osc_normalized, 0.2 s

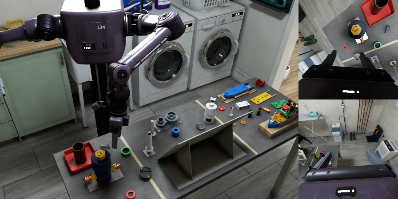R 511 -382 477, 78 35 -52, 41 -91 0, 110. L 568 75 269, 21 -11 -97, -96 18 -23, 75. Base. Camera 1372 111 1107, -78 9 -62, 11 99 1

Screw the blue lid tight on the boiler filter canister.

[-0.001, -0.003, 0.000, 0.000, 0.000, 0.000, -1.00, 0.015, 0.058, 0.022, -0.019, -0.028, 0.049, -0.37, 0.000, 0.000, 0.000]
